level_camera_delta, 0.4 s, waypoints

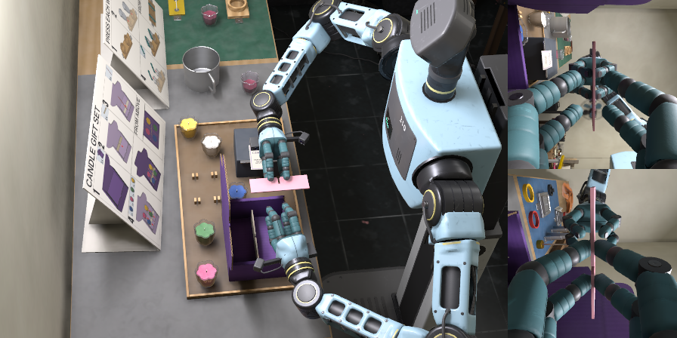R 92 1452 1120, 12 0 -99, 0 -100 0, 0, tips 19 -7 131, 19 8 131, -19 8 131, -19 -7 130. L 89 1452 1015, -29 0 96, 0 -100 0, 19, tips 19 18 131, 19 -18 131, -19 -18 131, -19 18 131. Base. Camera 1663, 2 79 62, 100 -2 0

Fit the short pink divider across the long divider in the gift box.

R500500500t500509497i500485493m500488495r500511495 L509497550500520500501t500500500i500500500m500500500r500500500 B500500500
